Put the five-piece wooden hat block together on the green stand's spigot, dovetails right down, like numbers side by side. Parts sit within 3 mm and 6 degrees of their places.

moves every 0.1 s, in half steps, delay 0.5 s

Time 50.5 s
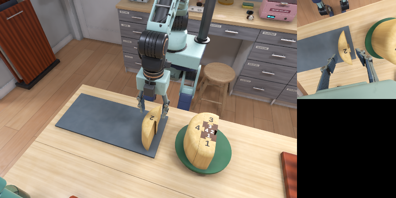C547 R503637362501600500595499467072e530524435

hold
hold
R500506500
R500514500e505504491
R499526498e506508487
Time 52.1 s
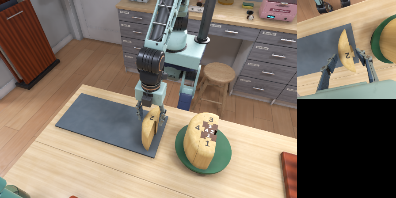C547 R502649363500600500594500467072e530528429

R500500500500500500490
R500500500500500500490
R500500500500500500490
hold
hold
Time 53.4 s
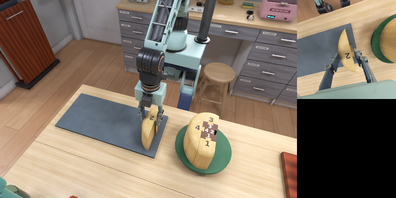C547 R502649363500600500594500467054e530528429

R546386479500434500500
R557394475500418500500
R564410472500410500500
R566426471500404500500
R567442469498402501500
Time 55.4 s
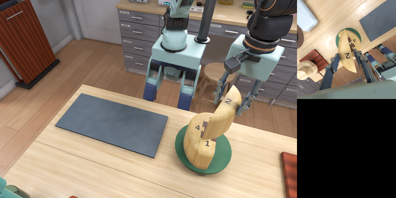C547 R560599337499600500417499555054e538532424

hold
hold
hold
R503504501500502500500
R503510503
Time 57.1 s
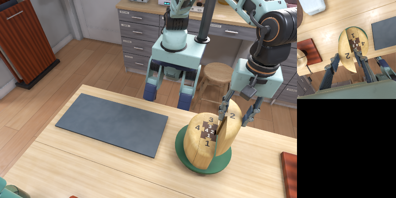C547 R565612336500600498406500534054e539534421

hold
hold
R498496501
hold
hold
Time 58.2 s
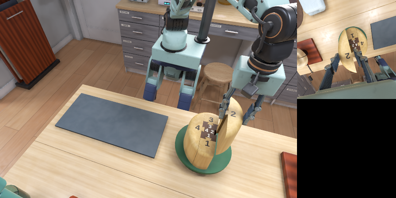C547 R565609335500600500406500535054e539535420

R498510501
hold
hold
hold
hold
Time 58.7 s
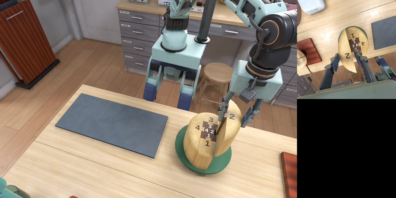C547 R565613335500600500406500535054e539535420

R500516500
R500536500
R500556500
R500562500
R500556500
R500542500
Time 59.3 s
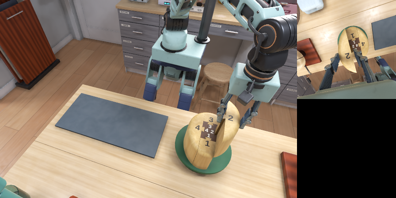C547 R564614335500600501406500535054e539536419

R500522500
R500510500
hold
hold
R500500500500500500518
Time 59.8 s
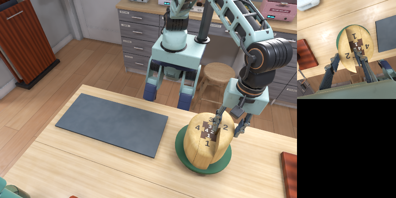C547 R564629336500600500406500535054e538538417

hold
hold
hold
hold
hold
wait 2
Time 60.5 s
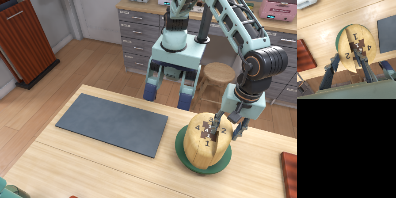C547 R564632336500600501406500535054e538538416

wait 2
R500490500
R498478501
R496458501
R493438503
R481424507
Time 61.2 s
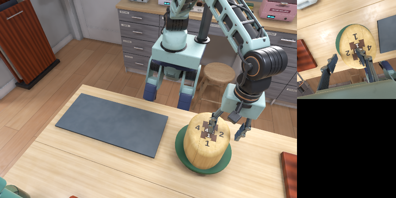C547 R564632336500600500406500535072e538538417

R470420512
R465432514
R463444515
R470462512500500500500
R480478508
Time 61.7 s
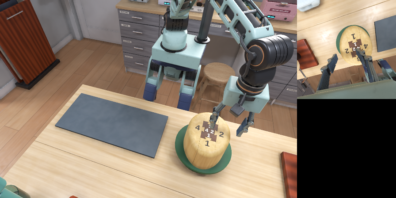C547 R563623336500600500406500535072e538536419

hold
hold
hold
hold
hold
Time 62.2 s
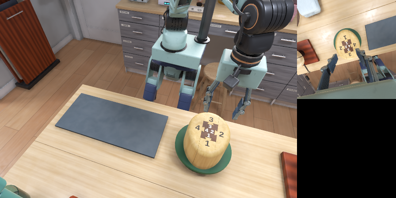C547 R555606339500600500406500535072e534531425

hold
hold
hold
hold
hold
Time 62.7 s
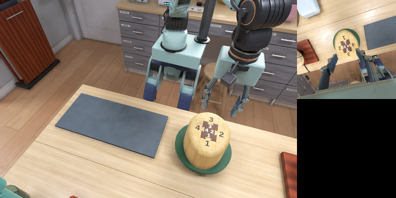C547 R553605340500600500406500535072e534530426

hold
hold
hold
hold
hold
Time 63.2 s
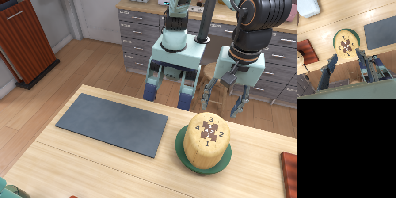C547 R553605340500600500406500535072e534530426

done
